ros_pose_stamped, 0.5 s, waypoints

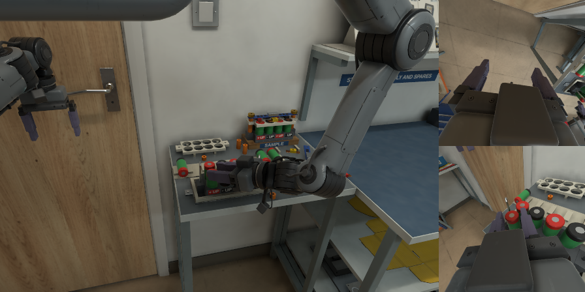R 244 -259 88, 72 64 -28, 66 -75 0, 37. L 419 146 174, 0 0 -100, 0 -100 0, 94. Base. Camera -325 -77 507, 83 -27 -49, -30 -95 2
right_pose: {position: {x: 0.2436, y: -0.2585, z: 0.0881}, orientation: {x: -0.747, y: -0.283, z: -0.563, w: 0.213}}
right_gripper: {position: 0.0371}
left_pose: {position: {x: 0.4185, y: 0.1464, z: 0.1738}, orientation: {x: -1.000, y: 0.000, z: 0.000, w: 0.000}}
left_gripper: {position: 0.0940}
base: {forward: 0.0000, left: 0.0000, turn_left: 0.000}

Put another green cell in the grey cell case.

right_pose: {position: {x: 0.2715, y: -0.2552, z: 0.1379}, orientation: {x: -0.848, y: -0.238, z: -0.449, w: 0.149}}
right_gripper: {position: 0.0367}
left_pose: {position: {x: 0.4185, y: 0.1460, z: 0.1737}, orientation: {x: -1.000, y: 0.000, z: 0.000, w: 0.000}}
base: {forward: -0.0002, left: -0.0002, turn_left: 0.000}
